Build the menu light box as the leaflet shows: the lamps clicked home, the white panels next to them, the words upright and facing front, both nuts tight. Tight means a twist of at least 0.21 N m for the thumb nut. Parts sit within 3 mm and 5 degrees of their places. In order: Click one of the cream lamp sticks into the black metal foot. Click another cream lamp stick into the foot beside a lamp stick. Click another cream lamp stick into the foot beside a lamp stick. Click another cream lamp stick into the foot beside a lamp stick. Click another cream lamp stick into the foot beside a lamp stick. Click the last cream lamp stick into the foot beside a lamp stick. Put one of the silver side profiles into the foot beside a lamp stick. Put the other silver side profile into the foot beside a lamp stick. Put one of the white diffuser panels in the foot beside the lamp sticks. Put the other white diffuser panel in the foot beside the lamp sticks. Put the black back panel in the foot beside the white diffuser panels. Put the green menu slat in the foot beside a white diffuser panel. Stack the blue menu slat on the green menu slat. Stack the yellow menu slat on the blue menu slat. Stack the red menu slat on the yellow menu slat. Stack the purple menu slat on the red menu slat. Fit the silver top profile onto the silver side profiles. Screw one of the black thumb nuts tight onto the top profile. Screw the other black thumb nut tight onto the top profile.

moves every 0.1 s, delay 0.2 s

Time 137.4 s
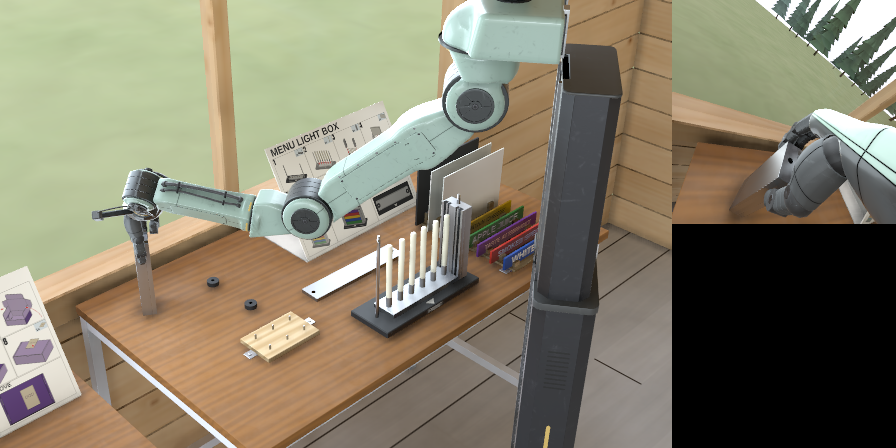C530 R386787711497600508476492597061t519517649i531597650m508598650r486548579e484736666

Rr500500496
Rt503536491i499481497m500481495r500500497
Rr500500497
Rm500481496r500501497
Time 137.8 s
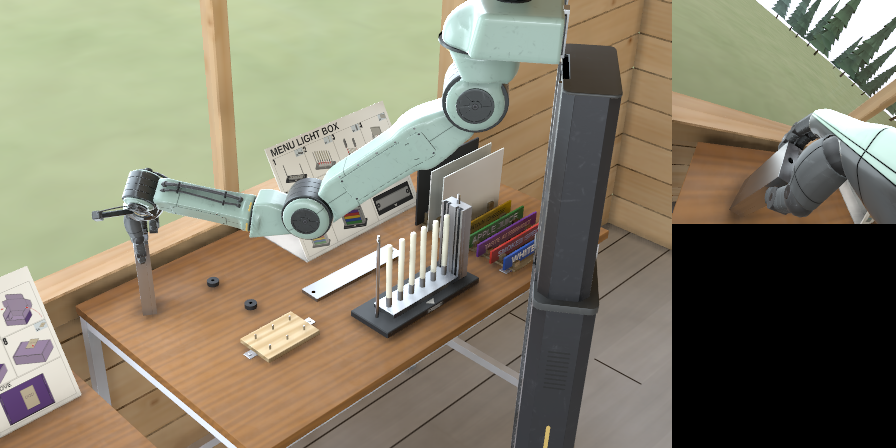C530 R386787711497600507476492597058t520519648i530596650m508597650r486548574e484736666

R500495500
R500487500r500501497
R500480500
R501477500r500501497
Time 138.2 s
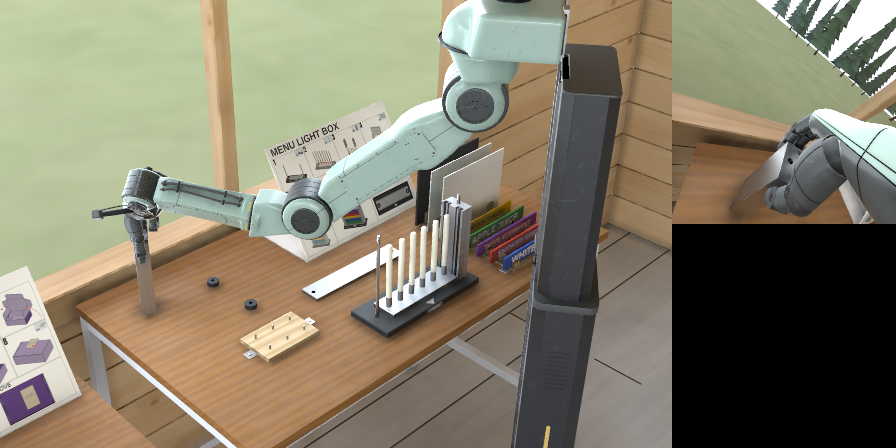C530 R386785711497600507476492597058t520519649i531595650m508596650r486549571e484736666

R501482500
hold
Rr500502499
hold
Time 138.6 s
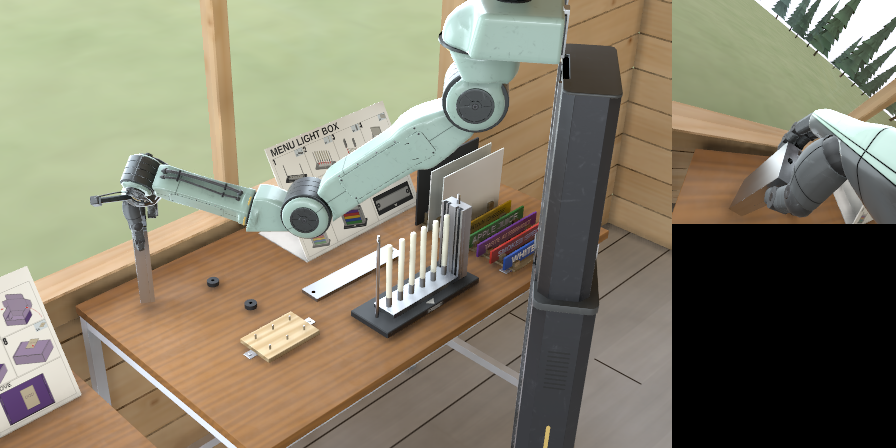C530 R386778711497600508476492597058t520519649i531595650m508596650r486550568e484736666

hold
B499500501
B495500504
B488500509
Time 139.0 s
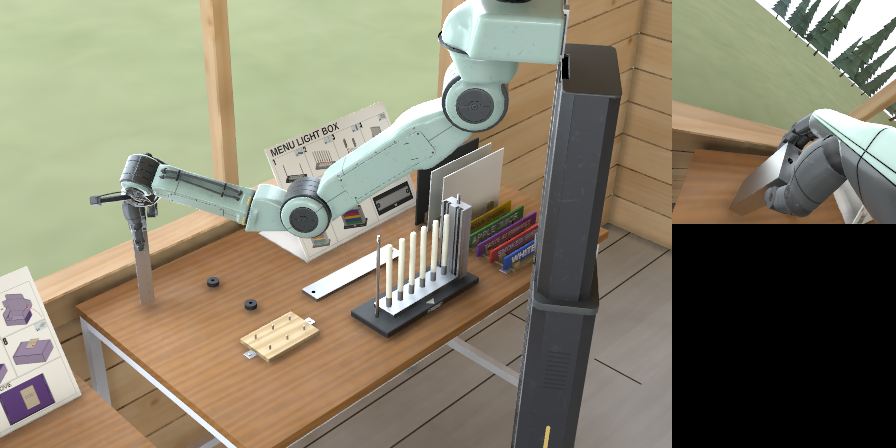C530 R386778711497600508476492597058t520519649i531595650m508596650r486552567e484736666

B481500516
B476499525
R502496498 B470499532
R500498497500499500500 B464498536
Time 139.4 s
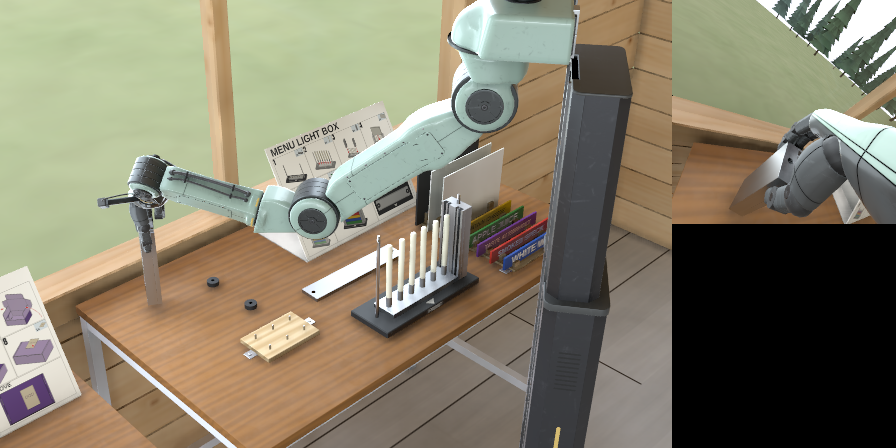C530 R394778704497600507474492596058t520519649i531595650m508596650r486552567e491736663

B459497539
B454497541
B449496541
R502497500 B446496543
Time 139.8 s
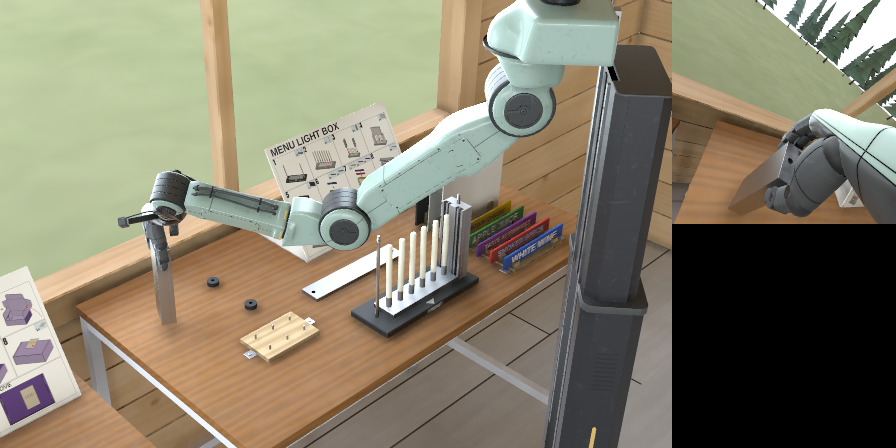C530 R406778685497600507465492593058t520519649i531595650m508596650r486552567e508736652

B443496543
B439495543
B437495544
B437495542
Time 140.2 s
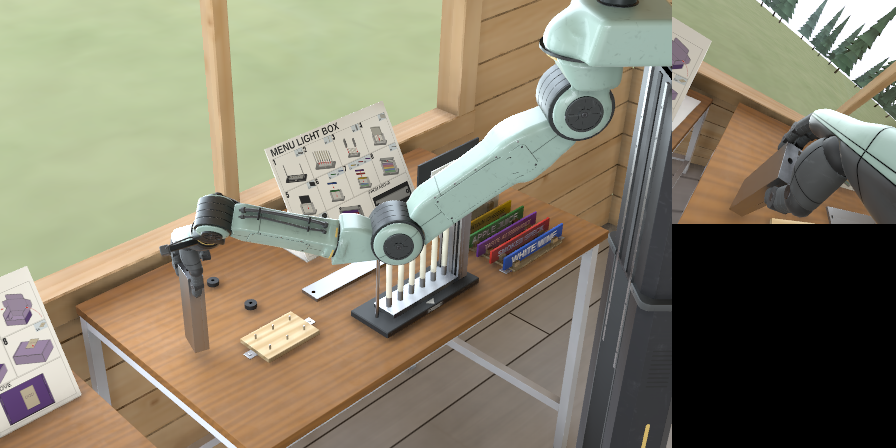C530 R428778658496600507453492588058t520519649i531595650m508596650r486552567e533735639

B436495541
B435496540
B436496538
B437496539
